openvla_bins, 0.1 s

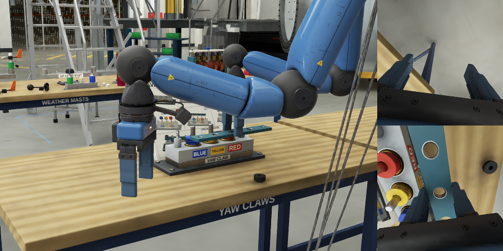R 134 15 1461, -1 97 22, 57 19 -80, 42. L -98 108 931, -1 97 22, -21 22 -95, 94. Base. Camera 463, 1 -97 -22

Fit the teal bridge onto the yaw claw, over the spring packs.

128 128 128 128 128 128 88 128 128 128 128 128 128 255 128 128 128
